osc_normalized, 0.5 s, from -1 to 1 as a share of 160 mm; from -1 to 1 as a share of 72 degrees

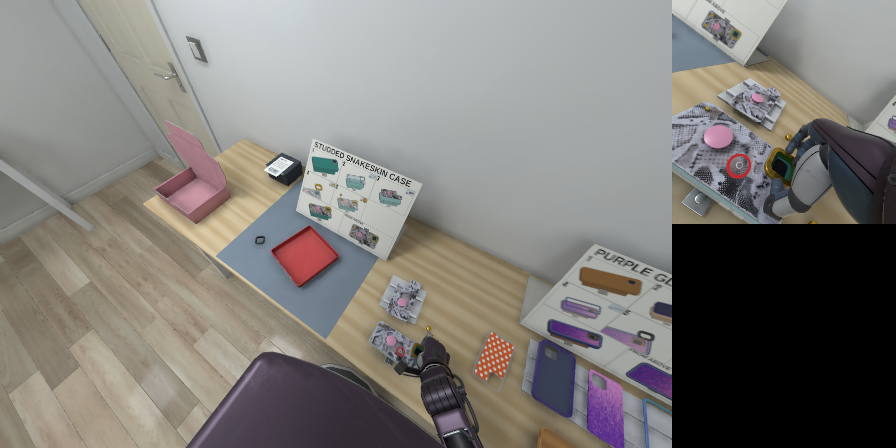R 325 -87 42, 1 14 -99, 100 0 1, 22, tips 13 14 91, 14 62 92, 6 36 62, -8 34 55, -18 32 50. Base. Camera 110 39 771, 49 34 -80, 56 -83 0

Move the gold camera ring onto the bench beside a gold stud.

[-0.002, 0.000, -0.002, 0.000, 0.000, 0.000, 0.86, 0.008, 0.099, -0.034, 0.017, -0.092, -0.041, 0.000, -0.003, -0.030, 0.000, 0.000, -0.029, 0.002, 0.005, -0.022, 0.000, 0.000, 0.000]
